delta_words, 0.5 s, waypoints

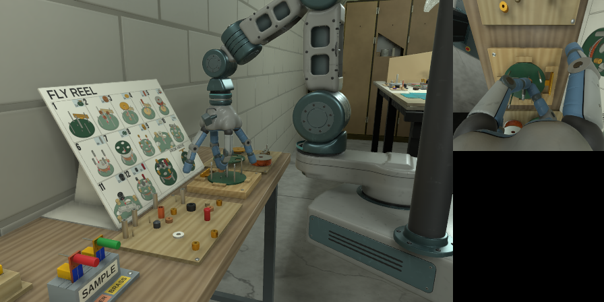R -16 257 871, 0 100 0, -44 0 90, 0, tips 0 -6 157, 97 0 156, 0 8 157, -97 0 156. Base. Camera 317, 0 25 97, 100 1 0

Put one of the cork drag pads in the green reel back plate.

R down 18 near 1t500509495i500500500m500485492r499500499 B500500500
